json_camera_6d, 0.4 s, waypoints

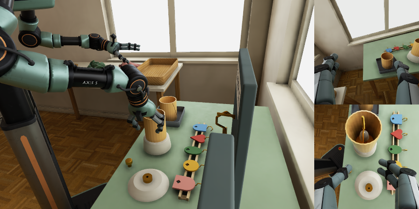R -30 82 752, 17 64 75, 98 0 -22, 60, tips 0 -43 146, 12 36 147, -12 33 147. L -138 -282 1158, 93 34 -11, -33 68 -66, 126, tips 0 75 145, 12 -74 147, -12 -74 147. Base. Camera 578, -8 -89 -45
{"right": {"position": [-0.030, 0.082, 0.752], "rotation": [0.138, -0.769, 0.624, 0.975, -0.004, -0.221], "gripper": 0.060, "thumb": [0.000, -0.043, 0.146], "index": [0.012, 0.036, 0.147], "middle": [-0.012, 0.033, 0.147]}, "left": {"position": [-0.138, -0.282, 1.158], "rotation": [0.143, -0.649, -0.747, -0.326, 0.682, -0.655], "gripper": 0.126, "thumb": [0.000, 0.075, 0.145], "index": [0.012, -0.074, 0.147], "middle": [-0.012, -0.074, 0.147]}, "base": [0.000, 0.000, 0.000]}

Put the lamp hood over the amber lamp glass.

{"right": {"position": [-0.037, 0.154, 0.711], "rotation": [0.047, -0.567, 0.822, 0.994, -0.058, -0.097], "gripper": 0.048, "thumb": [0.000, -0.036, 0.145], "index": [0.012, 0.030, 0.146], "middle": [-0.012, 0.029, 0.146]}, "left": {"position": [-0.138, -0.282, 1.159], "rotation": [0.142, -0.650, -0.747, -0.326, 0.682, -0.655], "gripper": 0.126, "thumb": [0.000, 0.075, 0.145], "index": [0.012, -0.074, 0.147], "middle": [-0.012, -0.074, 0.147]}, "base": [0.000, 0.000, 0.000]}
